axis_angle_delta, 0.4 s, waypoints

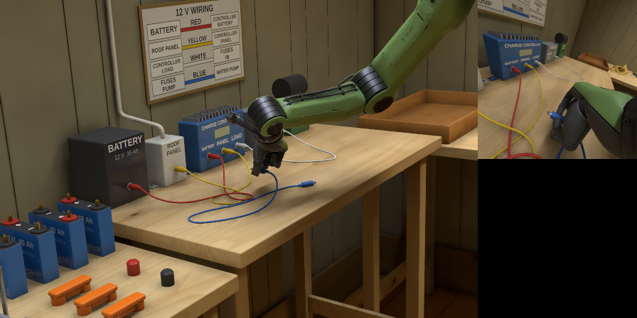R 344 -547 40, 10 -32 -94, -88 -47 6, 0, tips 18 35 106, 18 57 108, 6 44 63, -10 42 56. Base. Camera 1309 745 530, -55 -79 -27, -81 59 -6

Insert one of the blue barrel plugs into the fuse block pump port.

position: 4.6 -1.3 4.7; rotation: 0.12 0.02 0.99 14.3; thumb: 0.1 1.1 -0.6; index: 0.2 -1.2 -0.7; middle: 0.0 0.2 -0.1; ring: 0.0 0.1 -0.1
base: 0.0 0.0 0.0
